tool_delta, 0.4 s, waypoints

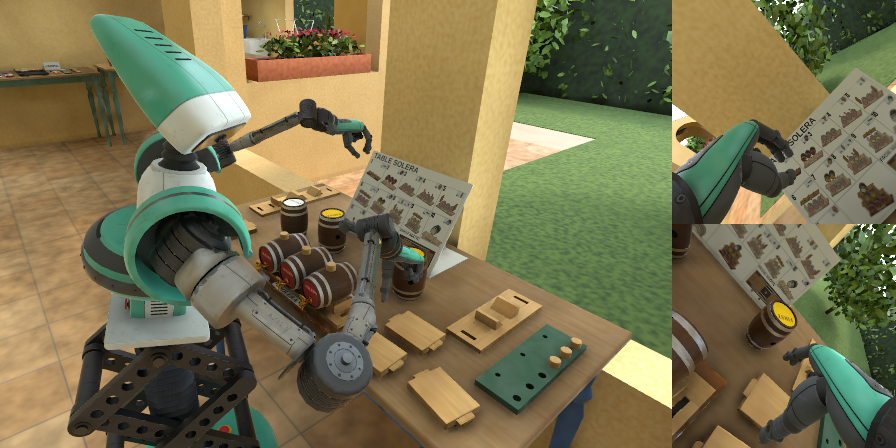R 163 593 867, 8 99 -7, 68 0 74, 96, tips 15 -12 123, 24 105 124, 6 106 125, -10 40 66, -21 39 60. L 87 395 1313, 35 90 27, -83 43 -36, 16, tips 15 -31 124, 24 -62 125, 6 -62 125, -10 -40 66, -21 -39 60. Base. Camera 712, 1 44 90, 100 -2 0

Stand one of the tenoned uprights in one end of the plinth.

R458500573501497513500t500500501i500500500m500500500r500500500l500500500 L500500500500500500499t500500500i499500500m500500500r500500500l500500500
